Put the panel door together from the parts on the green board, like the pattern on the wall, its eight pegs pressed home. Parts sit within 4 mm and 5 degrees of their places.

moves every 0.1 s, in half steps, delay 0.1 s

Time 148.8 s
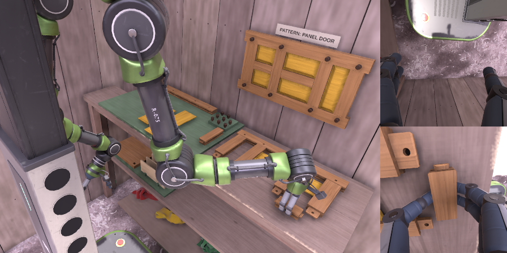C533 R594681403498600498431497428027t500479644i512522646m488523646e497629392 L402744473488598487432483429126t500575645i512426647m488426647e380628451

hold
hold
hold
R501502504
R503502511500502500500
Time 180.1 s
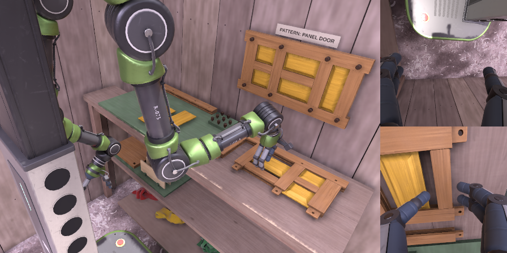C533 R579667444498600498431497428043t500469645i512529646m488529646e491629398 L402744473488598487432482429126t500575645i512426647m488426647e381628451

hold
hold
R487500511500494500500t500491500i500509500m500509500
R473500528500486500500t500483500i500518500m500517500
R447498557500472500500t500478500i500523500m500523500
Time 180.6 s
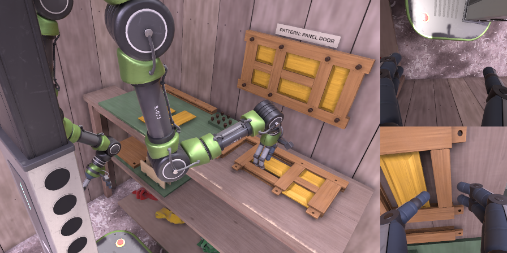C533 R579666444498600498431497427047t500467645i512531646m488531646e491629398 L402744473488598487432483429126t500575645i512426647m488426647e380628451

R427498581502462500500
R407498601502452500500
R396498613502446500500
R391498619500440500500
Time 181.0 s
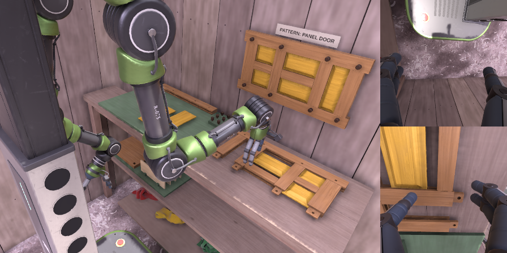C533 R572666454498600498443497418088t500447645i512552647m488552647e489630399 L402744473488598487432482429126t500575645i512426647m488426647e380628451

R390498621500440500500
R390498623502440500500
R390500621502440500500
R388500621502440500500
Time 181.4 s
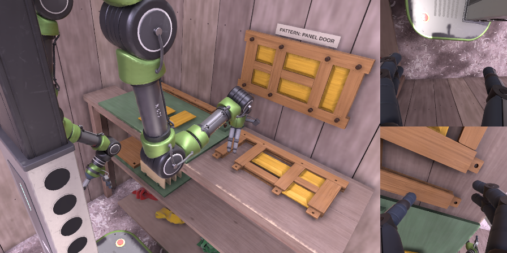C533 R553666475500600497475497403091t500446645i512553646m488554646e488629402 L402744473488598487432483429126t500575645i512426647m488426647e380628451

R388500621502440500500
R388498623501440502500
R388498623501440502500
R390498623501440502500
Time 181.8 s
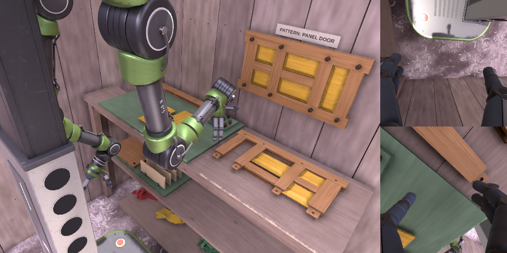C533 R535666495501600497508497400091t500446645i512554646m488554646e489628410 L402744473488598487432483429126t500575645i512426647m488426647e380628451

R390498621502440500500
R390496621502440500500
R391496619502442500500
R393496616501444502500
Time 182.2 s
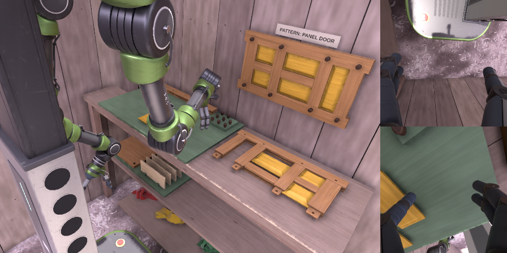C533 R518666515501600497541497409091t500446645i512554646m488554646e490624423 L402744473488598487432482429126t500575645i512426647m488426647e380628451

R402498608501446502500
R419498587501456502500
R442498562502468500500
R465498535502482500500
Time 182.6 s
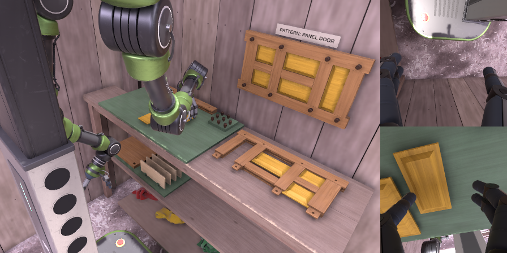C533 R502666533502600498566497425091t500446645i512554646m488554646e490617438 L402744473488598487432482429126t500575645i512426647m488426647e380628451

hold
hold
hold
hold
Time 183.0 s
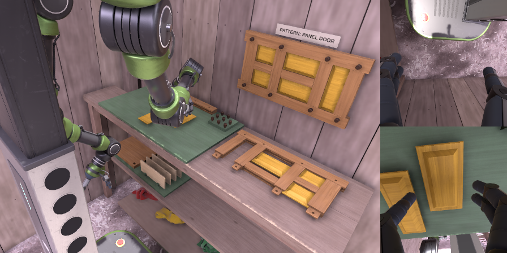C533 R498666538502600498572497430091t500446645i512554646m488554646e489615443 L402744473488598487432483429126t500575645i512426647m488426647e380628451

R500508498
R500520498
R500534498
R502544499500498500500
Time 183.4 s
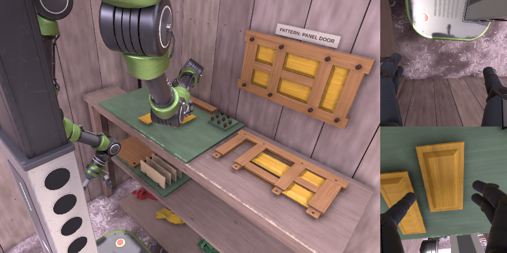C533 R498667538502600498572498430091t500446645i512554646m488554646e489615443 L402744473488598487432483429126t500575645i512426647m488426647e380628451

R502548499
R500546498
R499538496
R499526496
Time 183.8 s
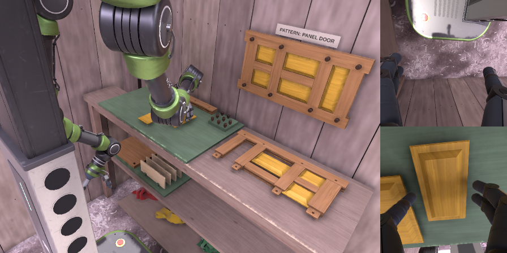C533 R498674538501600498572498431091t500446645i512554646m488554646e489614443 L402744473488598487432483429126t500575645i512426647m488426647e380628451

R499516498
R500506498
hold
hold
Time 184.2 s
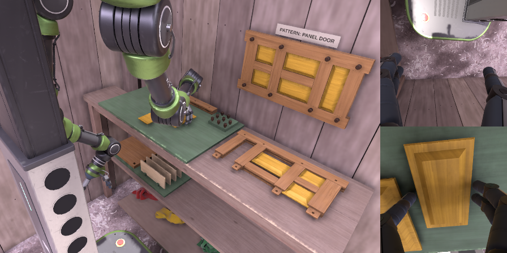C533 R498678538501600498572498431091t500446645i512554646m488554646e489614443 L402744473488598487432483429126t500575645i512426647m488426647e380628451

Rt500505500i500495500m500495500
Rt500512500i500488500m500488500
Rt500506500i500495500m500495500
Rt500513499i500490500m500490500
Rt500521498i500484499m500485499
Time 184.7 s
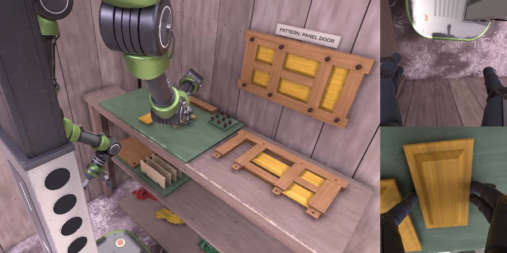C533 R498678538501600498572498431080t500452645i512548646m488548646e489614443 L402744473488598487432483429126t500575645i512426647m488426647e380628451

Rt500523497i500482499m500483499
Rt500525497i500479498m500479498
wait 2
R499488498
R499476496
R502456492500502500500
R508440485500506500500
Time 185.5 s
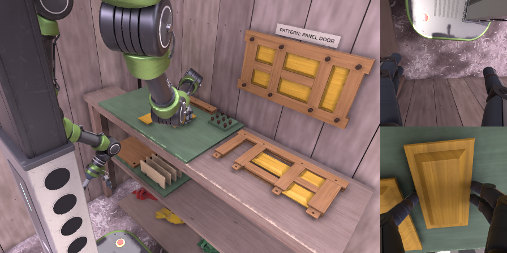C533 R498677538501600498572498431078t500453645i512548646m488548646e489615443 L402744473488598487432482429126t500575645i512426647m488426647e380628451

R519432465500514500500
R533436440500524500500
R551450409500536500500
R563466386500548500500
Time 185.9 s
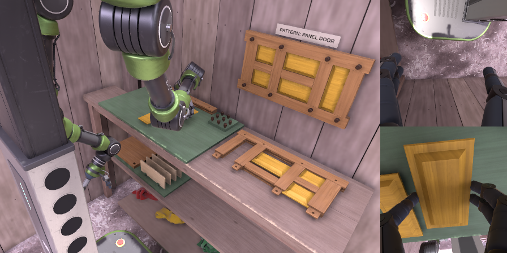C533 R500668534501600498568498427078t500453645i512548646m488548646e489617438 L402744473488598487432482429126t500575645i512426647m488426647e380628451

R573480368500554500500
R578490358500558500500
R580496357498560500500
R581498355498562500500
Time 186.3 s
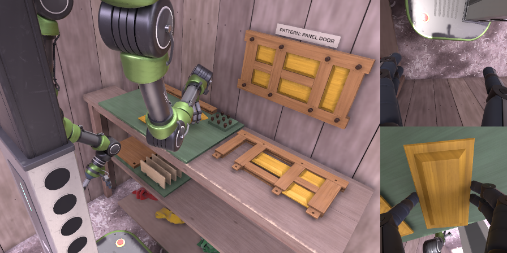C533 R511663515501600499545498411078t500453645i512548646m488548646e488625421 L402744473488598487432483429126t500575645i512426647m488426647e380628451

R583498355498562500500
R583500354499562498500
R581500355499560498500
R581500353498560500500
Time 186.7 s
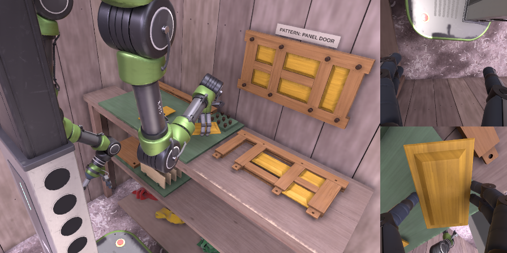C533 R524663492500600498513498401078t500453645i512548646m488548646e484630404 L402744473488598487432483429126t500575645i512426647m488426647e380628451

R581498355498560500500
R583498355498560500500
R583500355499562498500
R583500355499562498500
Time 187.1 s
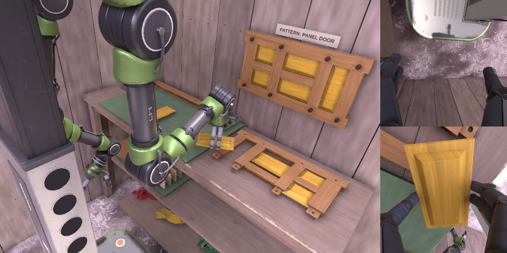C533 R537663469499600498480498402078t500453645i512548646m488548646e477631392 L402744473488598487432483429126t500575645i512426647m488426647e381628451

R581500355499560498500
R580502357498558500500
R574512366498552500500
R569526379498544500500
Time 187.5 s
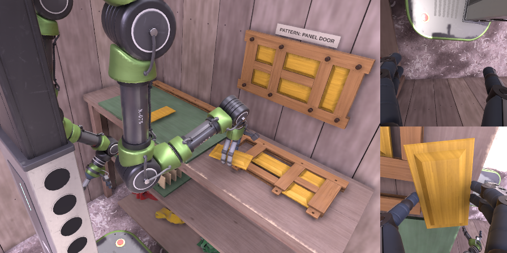C533 R549663448499600499452498412078t500453645i512548646m488548646e471630388 L402744473488598487432483429126t500575645i512426647m488426647e381628451

R555544402498530500500
R543558426
R529568449499508498500
R518568469
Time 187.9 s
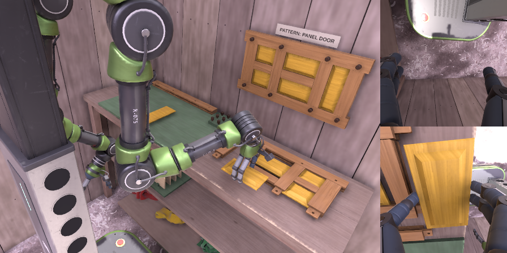C533 R560669429498600499432498426078t500453645i512548646m488548646e469630389 L402744473488598487432483429126t500575645i512426647m488426647e380628451

R508560483
R502548492
R499532496
R499518498
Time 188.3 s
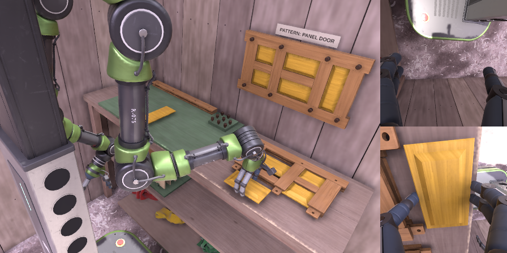C533 R562678425498600498431498427078t500453645i512548646m488548646e468630389 L402744473488598487432483429126t500575645i512426647m488426647e380628451

R500508500
hold
hold
hold
R501502504
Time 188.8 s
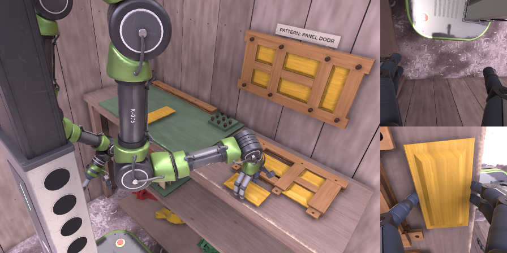C533 R562681425499600498431498427078t500453645i512548646m488548646e468630389 L402744473488598487432483429126t500575645i512426647m488426647e381628451

R502500511
R506500518500502500500
R509500523
R515500522
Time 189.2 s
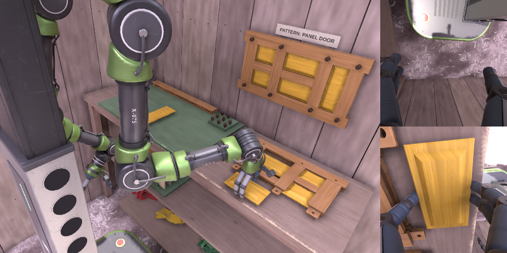C533 R563681426499600498431498428078t500453645i512548646m488548646e469630389 L402744473488598488432483429126t500575645i512426647m488426647e381628451

R519500523
R528500529
R534502537
R544500546
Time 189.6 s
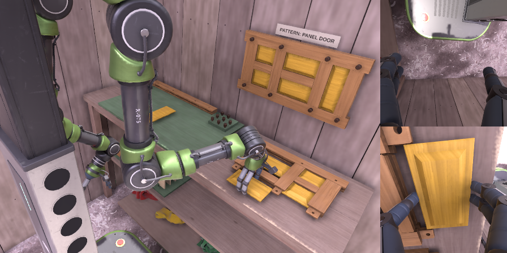C533 R566681430498600498431497428078t500453645i512548646m488548646e473631390 L402744473488598487432483429126t500575645i512426647m488426647e381628451

R547502551
R544500546
R536500538
R523500524
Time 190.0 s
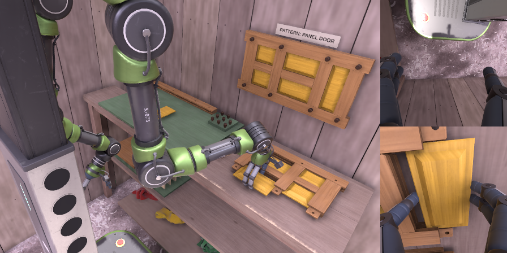C533 R573681438498600498431497428078t500453645i512548646m488548646e481631394 L402744473488598487432483429126t500575645i512426647m488426647e380628451

Rt500518499i500484500m500485500
Rt500506500i500495500m500495500
Rt500499500i500501500m500501500
Rt500498500i500502500m500502500
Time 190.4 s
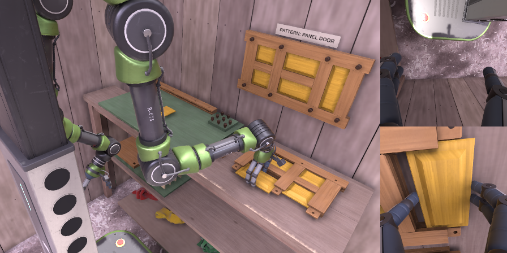C533 R576681440498600498431497428080t500453645i512549646m488549646e485630395 L402744473488598487432483429126t500575645i512426647m488426647e381628451

Rt500497500i500502500m500502500
Rt500496500i500503500m500503500
R498500500t500493500i500504500m500504500
Rt500493500i500502500m500502500
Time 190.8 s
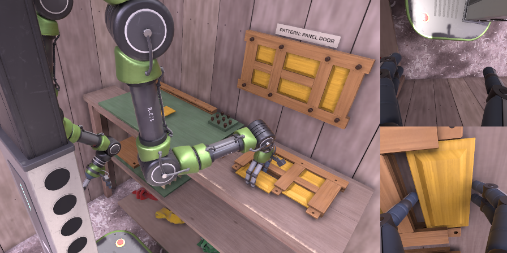C533 R576682440499600498431498428086t500449645i512552646m488552646e485630395 L402744473488598487432483429126t500575645i512426647m488426647e380628451

Rt500494500
hold
hold
R499494498507500496500t500499500
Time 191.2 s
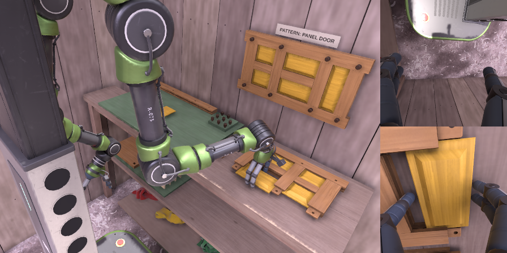C533 R576682440499600498431498428094t500443645i512554646m488554646e485630395 L402744473488598487432483429126t500575645i512426647m488426647e380628451

R497490497513500489500
R495484495521500480500t500500501
R495480495527500474500t500502500
R495480495529500472500t500503500
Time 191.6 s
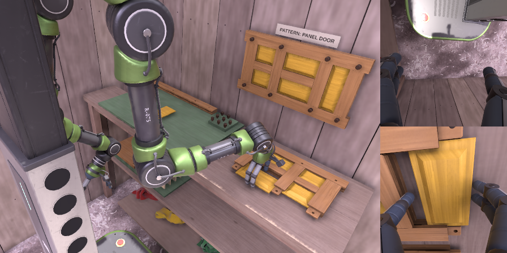C533 R575680440505600505431507428094t500443646i512554646m488554646e481631394 L402744473488598487432482429126t500575645i512426647m488426647e380628451

R500480500527500474500
R508486508519500482500
R516492518
R523496524
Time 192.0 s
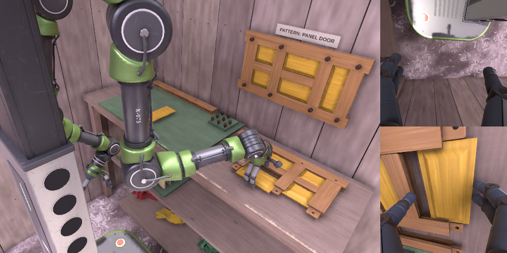C533 R576678440517597518433525430092t500445645i512554646m488554646e473631390 L402744473488598487432483429126t500575645i512426647m488426647e381628451

R526498527
R522500526
R521498524
R514498518
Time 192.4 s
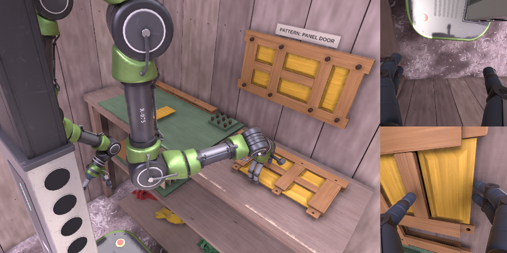C533 R580677445518596519433527430092t500445645i512554646m488554646e477631392 L402744473488598487432483429126t500575645i512426647m488426647e380628451

R510498511
R507498506
R503498503
R498492500
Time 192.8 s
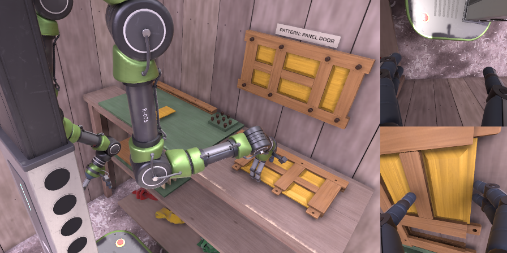C533 R582677447518596520433527430092t500445645i512554646m488554646e479631393 L402744473488598487432483429126t500575645i512426647m488426647e380628451

R493482494498500501500
R492468492490500508500i500499501m500499501
R492458492482500516500
R493452494476500523500
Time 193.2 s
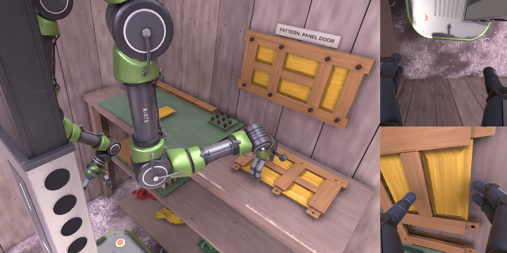C533 R581674446516597517433524430092t500445645i512554647m488554647e480631393 L402744473488598487432483429126t500575645i512426647m488426647e380628451

R495452495471500528500
R497458495473502526500
R497468497478502521500
R497480497486502513500
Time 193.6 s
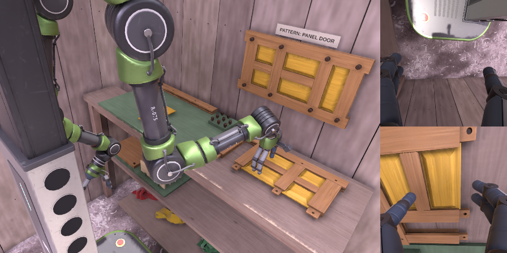C533 R581668445503600503431504428091t500445645i512553647m488553647e488630397 L402744473488598487432482429126t500575645i512426647m488426647e380628451

hold
hold
hold
hold
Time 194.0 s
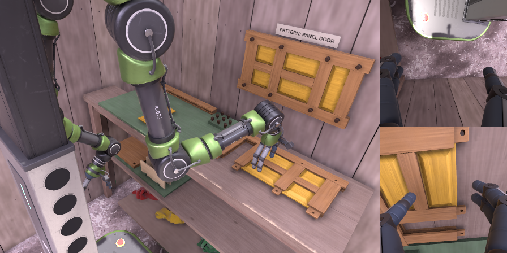C533 R580666445498600498430498428091t500445645i512553647m488553647e492629399 L402744473488598487432483429126t500575645i512426647m488426647e380628451

hold
B500502500
B500509500
B500520500
B500531500
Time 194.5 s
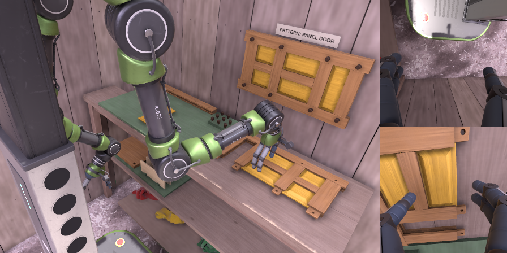C533 R580666445498600499430498428091t500445645i512553647m488553647e491629400 L401744474488598488432482429126t500575645i512426647m488426647e379628452

B500541500
B500549500
B499556500
B499562500
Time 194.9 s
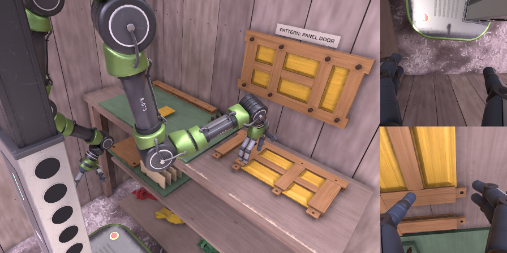C533 R567666457498600498430498428091t500445645i512553647m488553647e479629411 L389744485488598487432483429126t500575645i512426647m488426647e368628463

B500566500
B500567500
B499568500
B499567500
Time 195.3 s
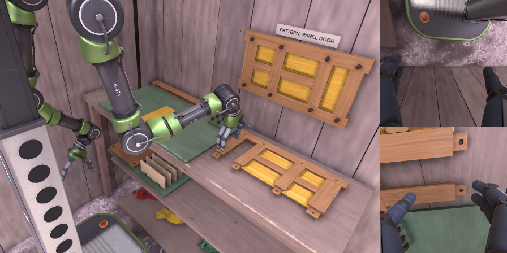C533 R550666473498600498430498428091t500445645i512553647m488553647e459629430 L371744501488598488432483429126t500575645i512426647m488426647e348628482

B500564500
B500560500
B499554500
B499546500
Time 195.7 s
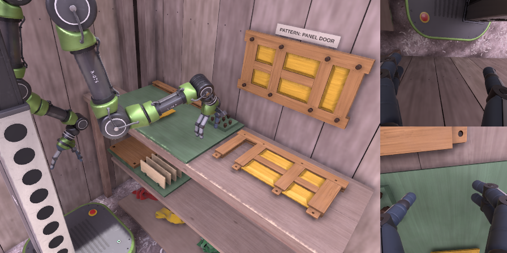C533 R527666495499600498430498428091t500445645i512553647m488553647e439629449 L348744523488598487432483429126t500575645i512426647m488426647e327628501

B500537500
B500528500
B500518500
hold
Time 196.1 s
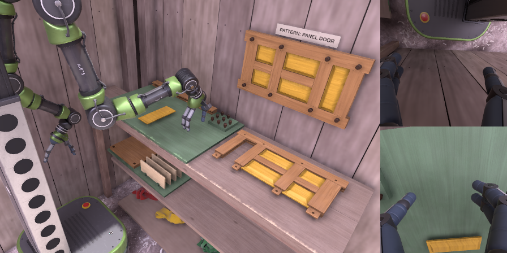C533 R514666507499600498430498428091t500445645i512553647m488553647e427629460 L336744535488598487432483429126t500575645i512426647m488426647e315628512

hold
hold
R492500506500490500500t500506500i500497499m500496499 B500501500
R478498521500478500500
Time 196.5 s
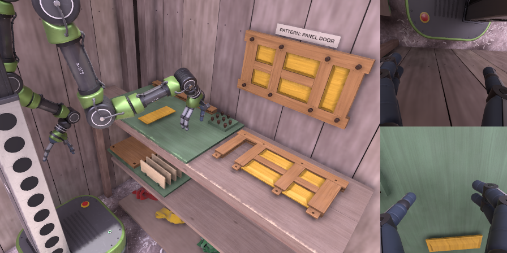C533 R513666508499600498430498428091t500445645i512553647m488553647e425629461 L335744536488598487432483429126t500575645i512426647m488426647e314628514

R460496544500458500500i500496500m500496500
R448496561500442500500t500504500i500497500m500497500
R439500572500428500500t500501500m500498500
R434500578500418500500m500499500
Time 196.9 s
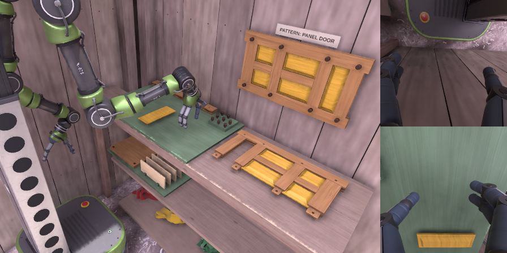C533 R509666513499600498445497417081t500451645i512549647m488549647e425629462 L335744536488598487432483429126t500575645i512426647m488426647e313628514

R431500582502414500500t500499500
R428498585502412500500
R427500587501414502500
R427500587500414502500
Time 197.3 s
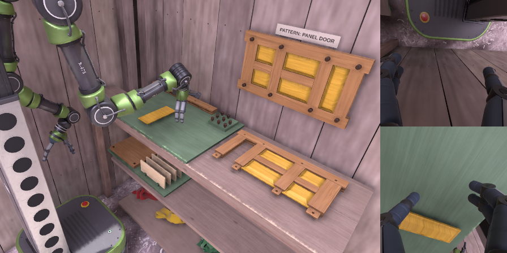C533 R498666526500600497487497401080t500452645i512548646m488548646e425629465 L335744536488598487432483429126t500575645i512426647m488426647e313628514

R428498585501414502500
R428498583501414502500
R431498582501416502500
R434498577500420500500
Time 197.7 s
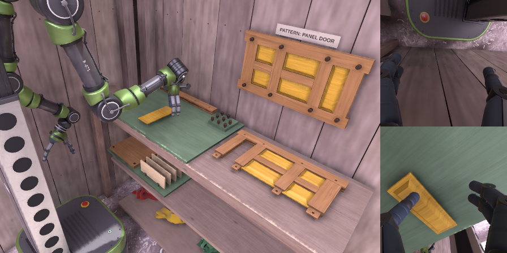C533 R487666540501600497535497406080t500451645i512548646m488548646e428627471 L335744536488598487432482429126t500575645i512426647m488426647e313628514

R446498563500434500500
R460498546500452500500
R475500527501472502500
hold
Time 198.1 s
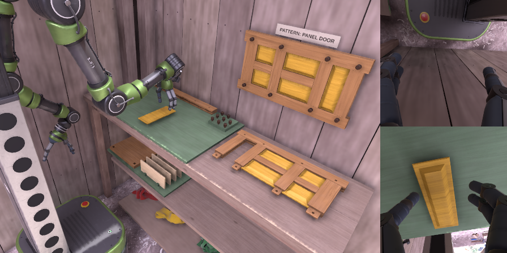C533 R478666551502600497568497427080t500451645i512548646m488548646e431625478 L335744536488598487432482429126t500575645i512426647m488426647e313628514

hold
hold
R499498498500500500500
hold
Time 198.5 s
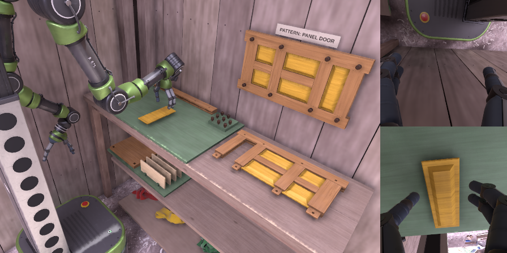C533 R477666553501600498572498431080t500451645i512548646m488548646e432625479 L335744536488598487432483429126t500575645i512426647m488426647e313628514

R499504498
R498514500
R498526500
R498538500500500498500
R498546500
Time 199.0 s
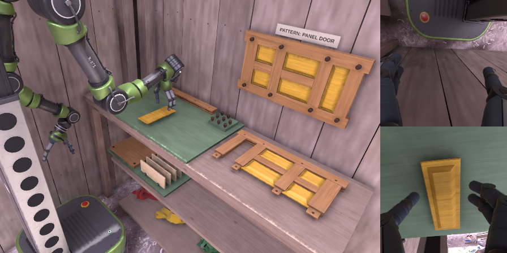C533 R477668553501600498572498431080t500451645i512548646m488548646e431625479 L335744536488598487432483429126t500575645i512426647m488426647e313628514

R498548500
R498542500
R499532498
R499520498
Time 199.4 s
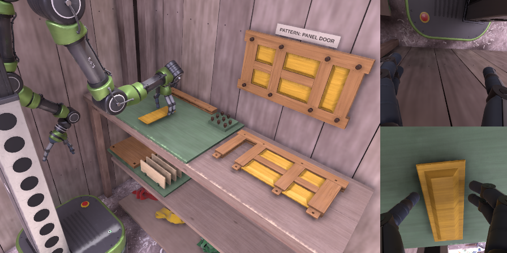C533 R477676553502600498572497431080t500451645i512548646m488548646e431625478 L335744536488598487432483429126t500575645i512426647m488426647e313628514

hold
hold
R500500500
Rt500505500i500496500m500496500
Rt500512500i500488500m500488500
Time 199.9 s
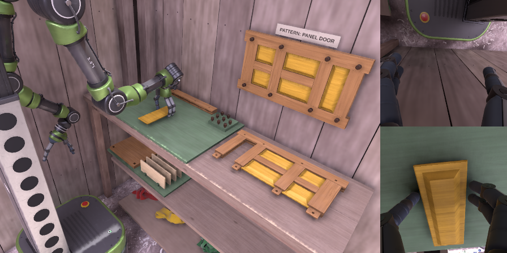C533 R476678553502600498572497431080t500451645i512548646m488548646e430625478 L335744536488598487432483429126t500575645i512426647m488426647e313628514

Rt500501500i500499500m500499500
Rt500506500i500496500m500496500
Rt500514498i500490499m500490499
Rt500523496i500483498m500483498
